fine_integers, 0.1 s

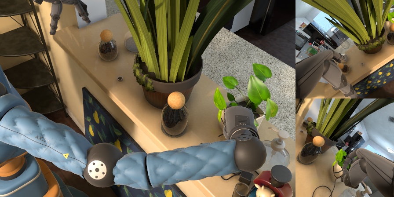R 524 -604 174, 31 22 -92, 69 61 38, 0, tips 18 39 108, 24 50 109, 6 45 63, -14 43 57. L 363 -47 285, 0 0 -100, -100 0 0, 96, tips 17 13 122, 29 -106 123, 6 -107 125, -18 -107 121. Camera 36 -866 833, 42 54 -73, 78 -62 0
52402,-60352,17409,12036,26372,4927,0,1770,3890,10777,2418,5010,10923,560,4472,6319,-1358,4311,5659,36284,-4746,28454,-22211,22217,46,9600,1683,1262,12196,2906,-10596,12350,560,-10687,12460,-1799,-10703,12099

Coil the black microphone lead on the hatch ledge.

52568,-59995,16584,10013,26291,4301,0,1818,4473,10482,2372,4397,10525,560,4473,6359,-1345,4278,5653,36273,-4741,28457,-22216,22212,24,9600,1683,1262,12196,2906,-10596,12350,560,-10687,12460,-1799,-10703,12099
